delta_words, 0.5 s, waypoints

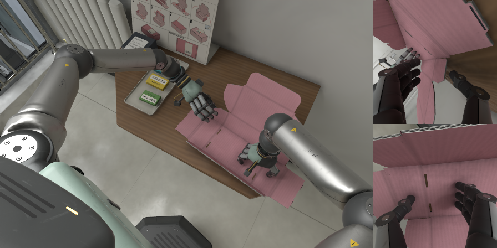R 203 893 295, -1 100 1, -77 -1 64, 83, tips 0 -51 145, 23 49 147, 0 50 147, -23 50 147. L 52 866 510, 67 50 -55, 24 56 79, 60, tips 0 40 145, 23 -37 147, 0 -38 147, -23 -38 147. Base. Camera 913, -5 88 47, 100 6 0

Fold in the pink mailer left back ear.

R down 6 tipright 1 open 3t500499500i500503500m500502501r500500500 L right 10 up 19 near 83 tipnear 5 ccw 5 tipleft 7 open 1t500500500i500500500m500500500r500499500 B500500500
